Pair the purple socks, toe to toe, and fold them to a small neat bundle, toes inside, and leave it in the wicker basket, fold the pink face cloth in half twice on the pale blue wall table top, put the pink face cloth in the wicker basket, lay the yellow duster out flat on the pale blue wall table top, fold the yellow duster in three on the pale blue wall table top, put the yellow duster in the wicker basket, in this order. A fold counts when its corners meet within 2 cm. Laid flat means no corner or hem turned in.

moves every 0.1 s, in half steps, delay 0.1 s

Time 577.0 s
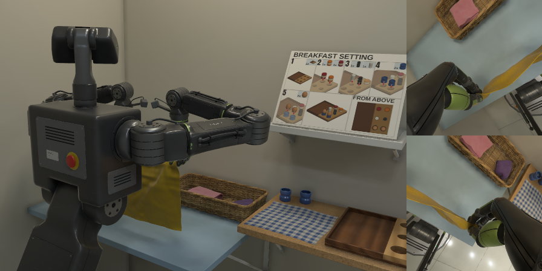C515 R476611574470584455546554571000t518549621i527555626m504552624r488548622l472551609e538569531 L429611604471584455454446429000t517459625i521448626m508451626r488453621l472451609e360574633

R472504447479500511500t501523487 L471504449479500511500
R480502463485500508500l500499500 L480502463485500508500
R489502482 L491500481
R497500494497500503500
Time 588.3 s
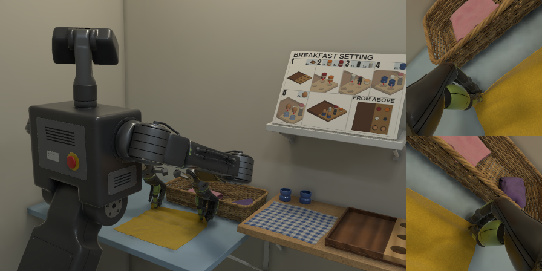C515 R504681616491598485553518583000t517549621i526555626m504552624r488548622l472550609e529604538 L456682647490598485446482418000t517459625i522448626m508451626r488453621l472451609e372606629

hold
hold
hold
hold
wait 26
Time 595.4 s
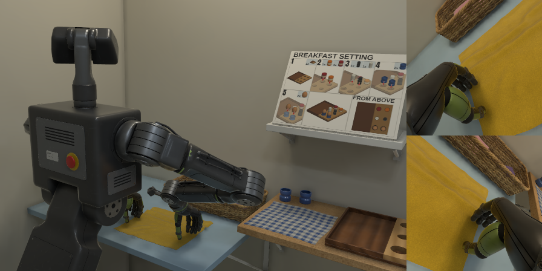C515 R488681583499600500552501586045t515517625i521577626m504577625r487577621l472579609e535611517 L435681615500600499448499415045t515483624i521423625m504423625r488423621l473421609e352613621

R500510500 L500506500
R500506500 L501506499
R499504499 L501506499
R499504499 L499504499
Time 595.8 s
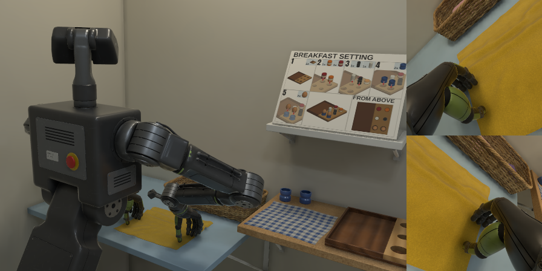C515 R488684583499600499553501585045t515517625i521577626m504577625r487577621l472579609e534613518 L436683615500600499448499415045t515483624i521423625m504423625r488423621l473421609e352614620

R500506497 L499506499
Li500500501m501499501
Ri501501500 L497504497
hold
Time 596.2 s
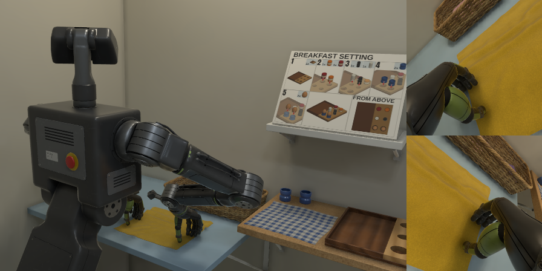C515 R488684583500600500553500585045t515517625i520576626m504576625r487577621l472579609e534613518 L436683615500600500448500415044t515483624i521424625m504424625r488423621l473421609e352614620

R500504497
Ri501501500m500501501 Li501499500m500498501
Ri501501499
Ri500501499
hold
Rt500505500i499496501m500496501r500495500l500494500 Lt500495500i500505500m500504500r500505500l500505500
hold
Rt500505500m500495500r500495500l500495500 L498506496499500501500i500505500m500505500r500505500l500505500
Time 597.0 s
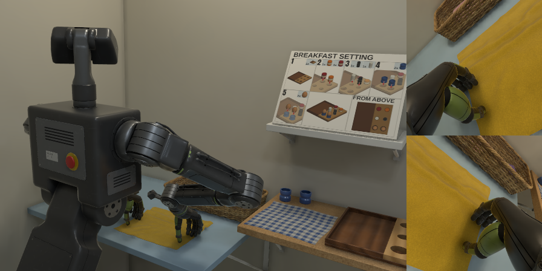C515 R488684583500600500553500585044t515517625i521577625m504576625r487576621l472578609e534613518 L436683615500600500448500415043t515482624i521424625m504424625r488424621l473422609e352614620

Rt500505500i500494500m500495500r500495500l500495500 L498504496t500496500i500505500m500504500r500505500l500505500
Rt500505500i500493500m500495500r500495500l500495500 Li500505500m500504500r500505500l500505500
Rt500505500m500495500r500495500l500495500 Lt500496500i500505500m500504500r500505500l500505500
Rt500505500i500493500m500495500r500495500l500495500 L497506497t500496500i500505500m500504500r500505500l500505500
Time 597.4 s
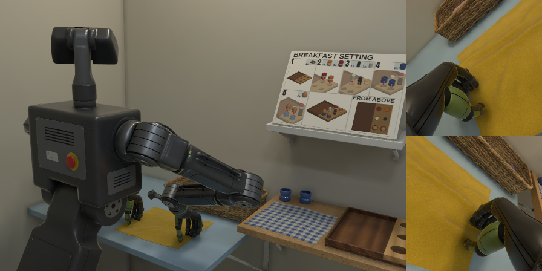C515 R488684583500600500552500585030t515523625i521569626m504568625r488568621l472569609e534613518 L436683615500600500448500415031t515477624i521431625m504431625r488432621l472430609e352614620

Rt500505499i500493499m500495500r500495500l500495500 Lt500496500i500505500m500504500r500505500l500505500
Rt500506499i500493499m500495500r500495500l500495500 Lt500496500i500505500m500504500r500505500l500505500
Rt500505500i500494500m500495500r500495500l501495500 Lt500496500i500505500m500504500r500505500l500505500
Rm500496500r500495500l501495500 L496504496t500496500i500505500m500504500r500505500l500505500
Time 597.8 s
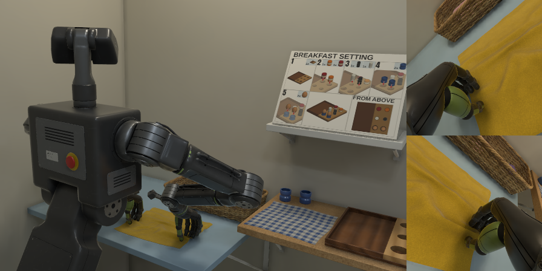C515 R488684583499600500552500585019t515528624i521562625m504563625r488563622l472564609e534613518 L436683616500600500448500415022t515473624i521436625m504435625r488437621l472435609e352614620

Rt500503500i500496500m500496500r500495500l500495500 Lt500496500i500505500m500504500r500505500l500505500
Rt500505500i500494500m500496500r500495500l500495500 Lt500495500i500505500m500504500r500505500l500505500
R500506497t500505500m500496501r500495500l500495500 L497506497t500495500i500505500m499504500r500505500l500505500
Rt500505500i500494500m500496501r500495500l500495500 Lt500495500i500505500m499504500r500505500l500505500
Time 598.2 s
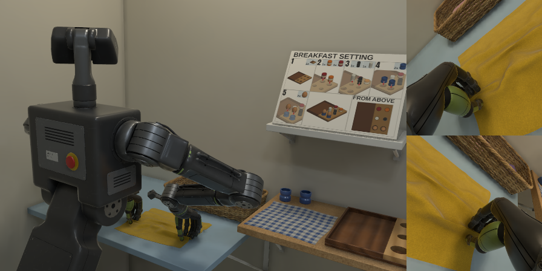C515 R488684583499600500552500585008t515533624i521555626m504557625r487556622l472557609e534613518 L436683615500600500448500415011t515467624i521443625m504441625r488444622l472442609e352614620

R498504496t500505500i500494499m500495500r500495500l500495500 Lt500495500i500505500m500504500r500505500l500505500
Rt500506500i500494499m500495500r500495500l500495500 Lt500495500i500505500m500504501r500505500l500505500
Rt500507500m500495500r500495500l500496500 L497504497t500494500i500505500m500504501r500505500l501505500
Rt500503500m500495500 Lt500493499i500506499m500505500
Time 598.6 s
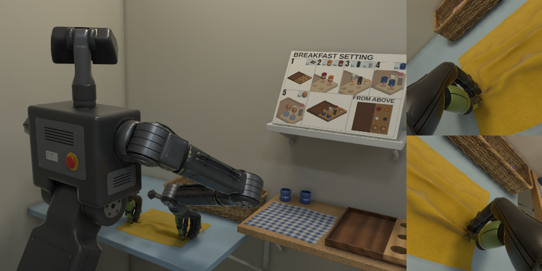C515 R488684583499600500552500585001t515536625i521551626m504552625r487550622l472551609e534613518 L436683615500600500448500415003t515464625i521447626m504445625r487449622l472448609e352614620

R501506496t502517495i499491497m500496498 Lt500492499m500506499
Rt504530487i498483493m501492496 Lt500496499i499503499m500506500
Rt505540479i497478489m501489494 Lt502483494i499509497m500504498
Rm501489494 Lt503469487i498516493m501507496
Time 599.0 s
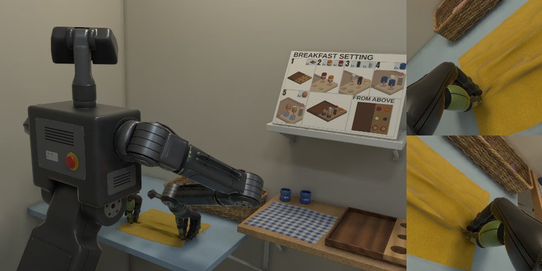C515 R488684583499600500552500585000t514537626i521551626m504550626r487547622l472549609e534613518 L436683615500600500448500415000t514464626i521449626m504450626r487453622l473451609e352614620

Lt505459480i497521490m501509494
Rt507538481
Lt507460480i499521490
hold
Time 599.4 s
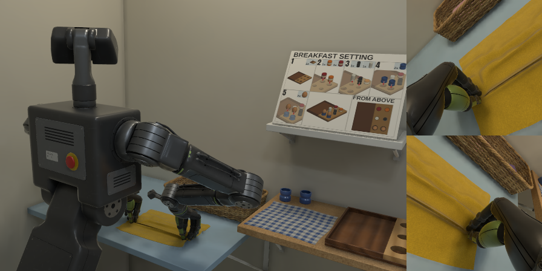C515 R488684583499600500552500585000t513539625i522549625m502550625r487547622l472549609e534613518 L436683615500600499448500415000t513461625i521451625m503450625r487453622l473451609e352614620

Lt507461480m503510495
hold
R503494500 L497496500
R507476507 L502476507
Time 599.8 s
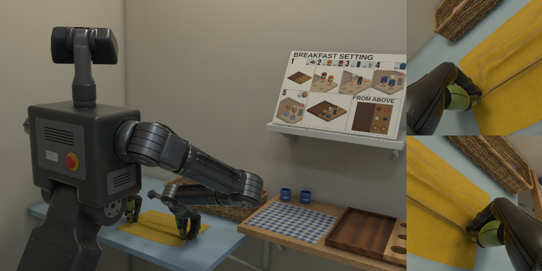C515 R488684583499600500552500585000t513539625i522549625m502550625r487547622l472549609e534613518 L436683615500600499448500415000t513461625i521451625m506450626r487453622l473451609e352614620

R511456515 L508458515
R511448518500500497500 L511448518
R512448522499500499500 L514448521
R514450526496500502500e511464518 L515450525499500501500
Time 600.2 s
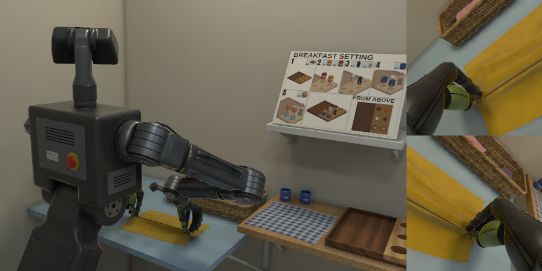C515 R490677587500600499553500585000t512539625i522549625m501550626r487547622l472549609e535610519 L438676618500600499448499415000t513459625i521453625m507449626r487453622l473451609e352611622

R517454529496500502500 L518452527496500504500
R517458529494500503500 L518458527494500503500
R514466523 L514466521496500502500
R506482511499500501500 L506482508
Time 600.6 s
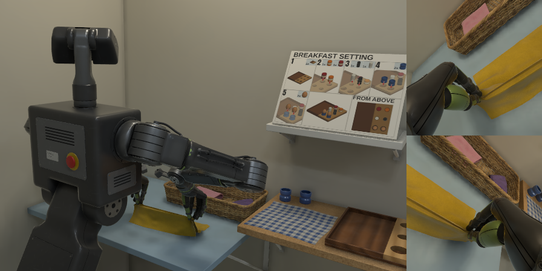C515 R494666594498600496553505585000t512539625i522549625m501550626r487547622l472549609e537602523 L442665625497600496448495415000t513459625i521453625m507449626r487453622l473451609e355606626

hold
hold
hold
hold
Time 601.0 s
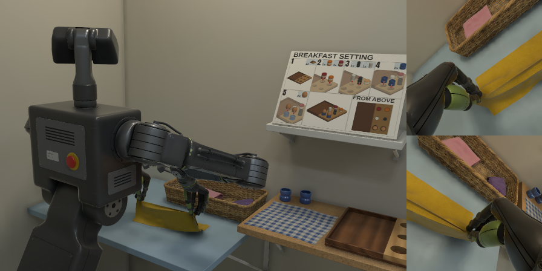C515 R494665595497600495553505585000t512539625i522549625m501550626r487547622l472549609e537601523 L442664625497600496448495415000t513459625i521453625m507449626r487453622l473451609e356605626

hold
hold
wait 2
R501498501 L501498501499500501500
R511502518496498502500 L511502518494500503500e513490509
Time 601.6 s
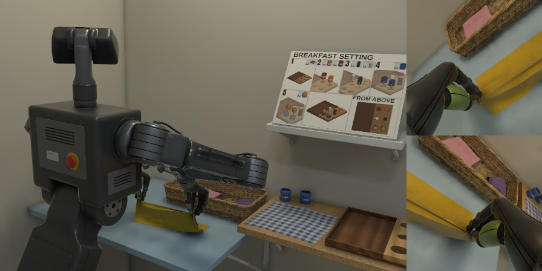C515 R494665595498600495553505585000t512539625i522549625m501550626r487547622l472549609e537601523 L442664625497600496448495415000t513459625i521453625m507449626r487453622l473451609e356605626

R520508537492498506500 L523506537492500503500
R528514550488500508500 L529514551489500506500
R531522552486500509500e486492533 L531520552486500506500
R528530547486500509500 L528530547485500508500
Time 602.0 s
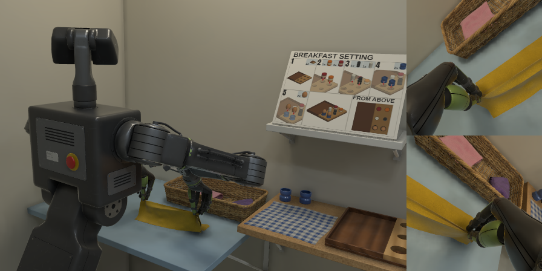C515 R499668603493599488552514584000t512539625i522549625m501550626r487547622l472549609e535600529 L448667634492599488448486416000t513459625i521453625m507449626r487453622l473451609e362604628

R522536539486500509500 L523536540485500508500
R515538528488500508500 L515536528489500506500
R511536518490500505500 L511534518490500505500
R508532510493500505500 L506532511493500505500
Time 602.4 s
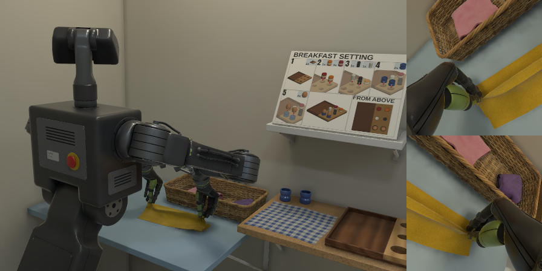C515 R503675610487597478550526583000t512539625i522549625m501550626r487547622l472549609e532602534 L452674641487597478449475418000t513459625i521453625m507449626r487453622l473451609e369606628

R505528507494500503500 L506526508494498503500
R504516504 L503516503m498513493
R501504499499500501500
R500498497
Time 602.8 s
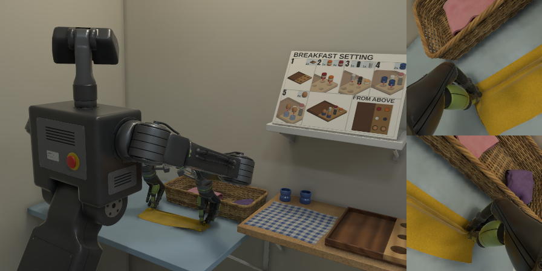C515 R505682612484595474549531581000t512539625i522549625m501550626r487547622l472549609e529604537 L453680643484595473451469419000t512456624i521454624m506448627r487453622l473451609e373608628

Lt508470483
R500498497501500499500
hold
R500498497
